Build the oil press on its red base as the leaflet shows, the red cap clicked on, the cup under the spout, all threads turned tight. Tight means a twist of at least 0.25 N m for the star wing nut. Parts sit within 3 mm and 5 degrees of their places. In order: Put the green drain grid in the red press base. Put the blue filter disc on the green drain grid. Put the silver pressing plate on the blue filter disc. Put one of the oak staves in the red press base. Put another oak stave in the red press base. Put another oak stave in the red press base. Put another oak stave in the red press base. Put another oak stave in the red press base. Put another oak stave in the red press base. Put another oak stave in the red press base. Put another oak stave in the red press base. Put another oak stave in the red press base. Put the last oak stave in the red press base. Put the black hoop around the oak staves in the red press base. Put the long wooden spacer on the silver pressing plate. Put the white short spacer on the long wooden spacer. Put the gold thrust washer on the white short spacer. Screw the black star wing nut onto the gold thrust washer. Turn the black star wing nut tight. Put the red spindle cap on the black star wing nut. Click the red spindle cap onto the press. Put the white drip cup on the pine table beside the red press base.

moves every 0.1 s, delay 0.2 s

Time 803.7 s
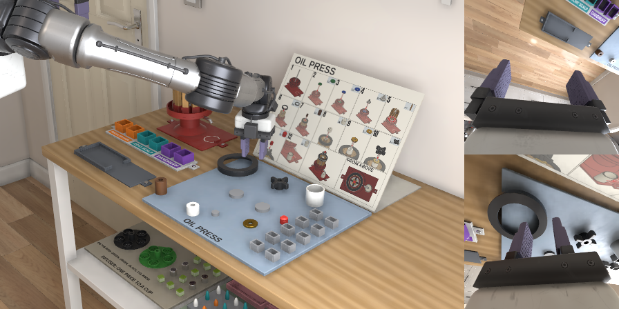C526 R521699656500600500595500469036e496624584 L400618691500600500583500444094e332582734

hold
R500505500
R500513500
R499519500
R499520500
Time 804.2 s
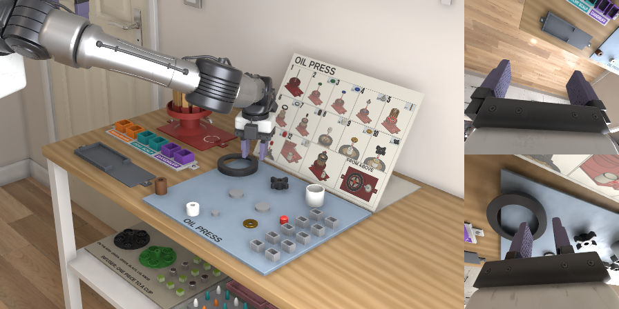C526 R521701656500600501595500469036e496625584 L400618690500600500583500444094e332582734

R500515500499500499500
hold
R500501500500500500500
hold
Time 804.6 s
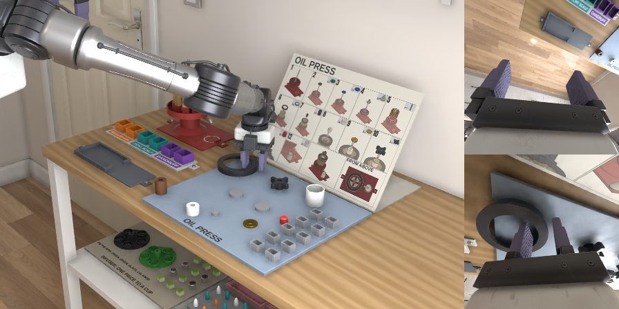C526 R520707656500600500595499469036e495628586 L400618691500600500583500444094e332582734

R500500499500500500464
hold
hold
hold
hold
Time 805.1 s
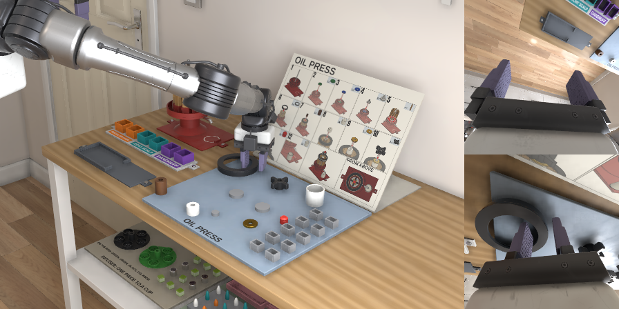C526 R520707656500600500595500469036e495628586 L400618690500600500583500444094e332582734

hold
hold
hold
hold
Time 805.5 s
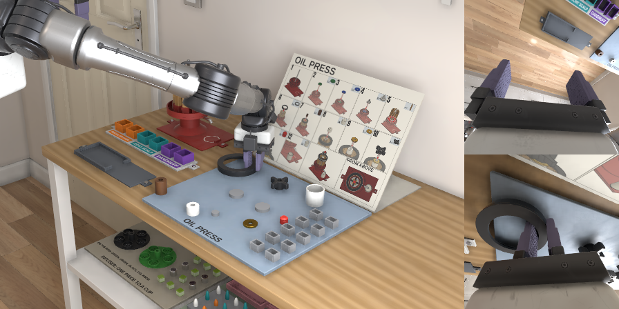C526 R520707656500600500595500469019e495628586 L400618691500600500583500444094e332582734

hold
R500492500
R500483501
R498472506
R494464512500502500500
R488460521
